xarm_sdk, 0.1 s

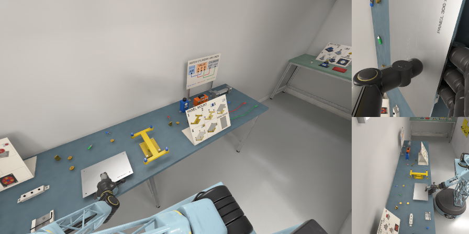R 543 413 56, 85 11 -52, -51 -8 -86, 7, tips 0 7 164, 30 38 178, 0 37 177, -30 36 177. Base. Camera 16 171 927, 68 -30 -67, -40 -92 0
arm.set_servo_cartesian([542.6, 412.9, 56.1, -121.1, -0.6, -82.2])
arm.set_gripper_position(39)
arm.move_thumb(0.0, 6.6, 164.2)
arm.move_index(30.3, 38.1, 178.0)
arm.move_middle(0.0, 36.8, 177.3)
arm.move_ring(-30.3, 35.8, 177.5)
base.move(0.0, 0.0, 0.0)

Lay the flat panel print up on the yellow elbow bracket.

arm.set_servo_cartesian([567.6, 415.3, 57.9, -120.6, -0.5, -82.2])
arm.set_gripper_position(34)
arm.move_thumb(0.0, 6.8, 164.0)
arm.move_index(30.3, 37.7, 178.1)
arm.move_middle(0.0, 36.8, 178.3)
arm.move_ring(-30.3, 36.8, 178.5)
base.move(-0.1, 0.0, 0.0)
